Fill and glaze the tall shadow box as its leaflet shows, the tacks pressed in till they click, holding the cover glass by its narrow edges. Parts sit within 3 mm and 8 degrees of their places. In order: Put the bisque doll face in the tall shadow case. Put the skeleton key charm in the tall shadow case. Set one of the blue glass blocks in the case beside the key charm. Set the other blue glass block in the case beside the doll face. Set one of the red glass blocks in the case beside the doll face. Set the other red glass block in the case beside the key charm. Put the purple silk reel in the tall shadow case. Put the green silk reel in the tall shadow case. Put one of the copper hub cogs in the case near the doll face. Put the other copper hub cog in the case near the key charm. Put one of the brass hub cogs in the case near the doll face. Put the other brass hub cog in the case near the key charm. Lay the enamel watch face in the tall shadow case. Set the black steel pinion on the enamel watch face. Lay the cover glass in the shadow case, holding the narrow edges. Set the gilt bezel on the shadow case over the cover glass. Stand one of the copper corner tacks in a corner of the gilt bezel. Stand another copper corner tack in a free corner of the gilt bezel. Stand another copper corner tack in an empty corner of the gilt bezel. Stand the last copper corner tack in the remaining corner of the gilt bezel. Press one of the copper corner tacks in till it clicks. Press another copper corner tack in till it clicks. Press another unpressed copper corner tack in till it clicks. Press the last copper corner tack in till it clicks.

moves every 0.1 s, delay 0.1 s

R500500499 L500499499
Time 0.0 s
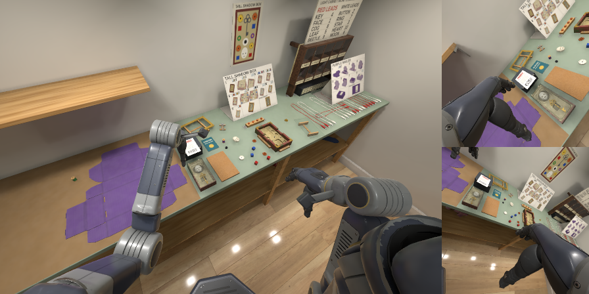C547 R559622312500600500483500599096t515488623i521606624m504606625r487607622l472604602e562635246 L462631363500600500517500401096t515512623i521394624m504394625r487393622l472396602e450623274

L499499499
L497498499
R499499498 L493496498501500500500
L488494498502499500500e490500500
L484492498502499500500e485500500
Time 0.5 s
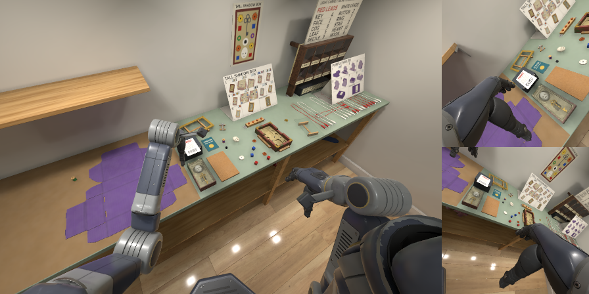C547 R559622312500600500483500599096t515488623i521606624m504606625r487607622l472604602e562635246 L460630363500600501517501402096t515512623i521394624m504394625r487393622l472396602e447623274

L481490497503499500500e484500500
L478488496503500500500e482500499
L476488494503500500500e479500498
L474487492503500500500e476500496
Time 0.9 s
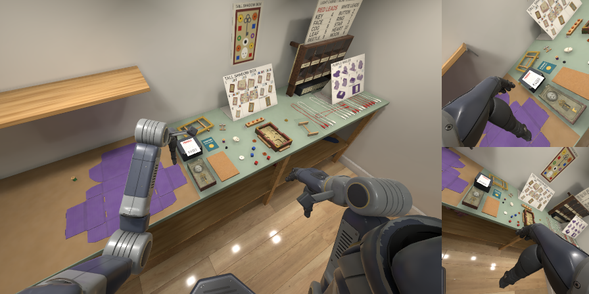C547 R559622312500600500483500599096t515488623i521606624m504606625r487607622l472604602e563635246 L450625361499600506518506402096t515512623i521394624m504394625r487393622l472396602e439624273

L473488490503500501500e475500494
L472488487503500501500e474499492
L472490484502500501500e472499489
L473491481502501501500e472499486
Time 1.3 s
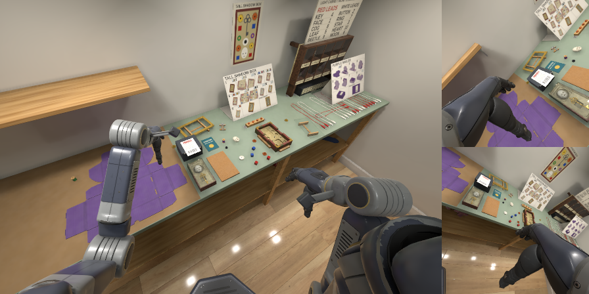C547 R559622312500600500483500599096t515488623i521606624m504606625r487607622l472604602e562635246 L439621357498600510518510402096t515512623i521394624m504394625r487393622l472396602e428624269

L475493478501502501500e473500484
L478495475500502501500e474499482
L480497473500502501500e475499479
L483499471499502501500e477499477
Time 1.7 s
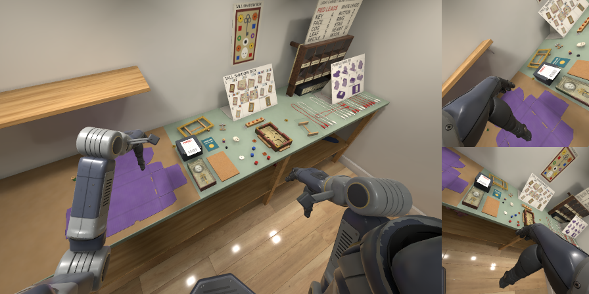C547 R559622312500600500483500599096t515488623i521606624m504606625r487607622l472604602e563635246 L429618347497599511516512402096t515512623i521394624m504394625r487393622l472396602e416624260

L486501470498503501500e479498476
L489502470497503501500e481498475
L492504470497503500500e484499475
L495504470497503499500e487499475
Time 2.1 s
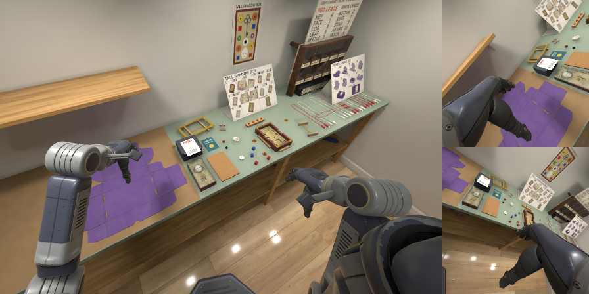C547 R559622312500600500483500599096t515488623i521606624m504606625r487607622l472604602e563635247 L422619333496600508511509401096t515512623i521394624m504394625r487393622l472396602e409623249

L497504470497503499500e490499476
L499504472496503499500e491498478
L501504475496503499500e494498480
L502504477497503499500e496499481
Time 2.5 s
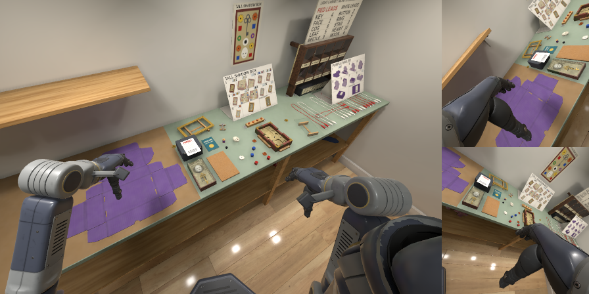C547 R559622312500600500483500599096t515488623i521606624m504606625r487607622l472604602e562635247 L422621321498600504506504400096t515512623i521394624m504394625r487393622l472396602e405623238

L502504480498502499500e497500483
L502502483498502499500e497499487
L503501487498502499500e498498490
L502501491e499499493
